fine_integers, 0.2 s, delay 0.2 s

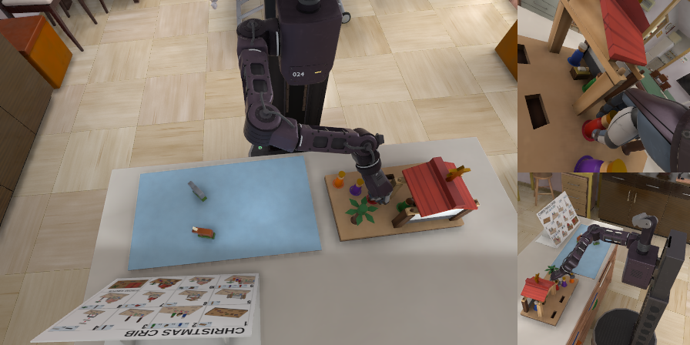R 501 157 797, 1 2 -100, 85 53 2, 16, tips 12 25 104, 20 53 105, 5 54 105, -8 35 47, -19 35 42. Base. Camera 831 -161 1597, -48 -3 -87, 7 99 -7
50120,15676,79694,15290,27416,422,1604,1214,2483,10401,1961,5331,10534,485,5363,10523,-829,3529,4670,-1860,3482,4239,0,0,0

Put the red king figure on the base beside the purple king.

50101,15660,79651,15292,27421,402,2406,1210,1969,10418,1957,5790,10522,485,5882,10522,-827,3445,4667,-1838,3482,4232,3,16,0
